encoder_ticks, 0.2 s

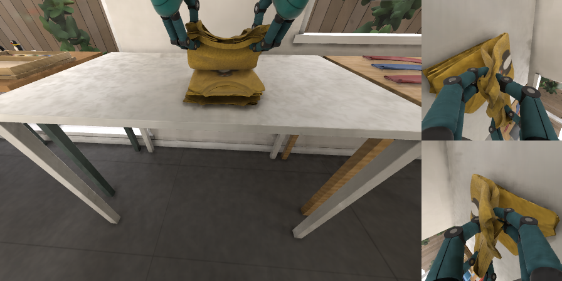R joints 108 59 -91 106 -127 49 68, 622 -85 128, 62 24 -75, -69 -28 -67, 3, tips 0 -10 144, 12 9 146, -12 9 145. L joints 98 57 -77 107 -129 57 61, 618 69 132, 62 -26 -74, 68 -30 67, 4, tips 0 10 143, 12 -11 145, -12 -10 145. Torso joints 426. Base. Head 3 42. Camera 185 5 185, 74 4 -67, 5 -100 0
3274,2724,1010,3258,602,2611,2817,3,0,-10,144,12,9,146,-12,9,145,3165,2698,1169,3262,579,2699,2745,4,0,10,143,12,-11,145,-12,-10,145,426,0,0,2048,2083,2527

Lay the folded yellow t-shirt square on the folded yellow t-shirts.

3251,2726,1013,3282,559,2616,2850,0,0,11,132,12,-8,138,-12,-6,138,3141,2702,1169,3288,540,2698,2774,0,0,-8,133,12,4,139,-12,4,138,426,0,0,2048,2083,2527
